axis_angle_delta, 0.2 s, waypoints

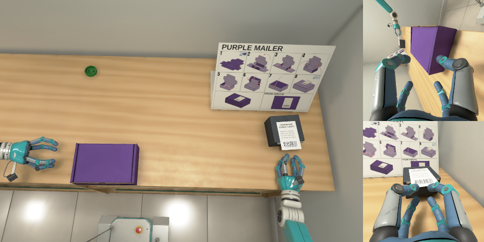R 474 -698 903, 97 -17 -16, -23 -70 -67, 28, tips 0 -21 123, 20 0 123, 0 21 123, -20 0 123. L 463 172 948, 2 -90 -45, -78 26 -56, 71, tips 0 42 123, 42 0 123, 0 -42 123, -42 0 123. Base. Camera 279 -289 1845, 34 0 -94, 2 -100 1

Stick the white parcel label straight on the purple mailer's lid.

right position: 0.3 -0.1 -0.1; gripper: 2.9; thumb: 0.0 0.0 0.0; index: 0.1 0.0 0.0; middle: 0.0 0.0 0.0; ring: 0.0 0.0 0.0
left position: 0.0 0.0 -0.1; rotation: -0.29 0.93 0.23 0.1; gripper: 7.2; thumb: 0.0 0.0 0.0; index: 0.0 0.0 0.0; middle: 0.0 0.0 0.0; ring: 0.0 0.0 0.1
base: 0.0 0.0 0.0
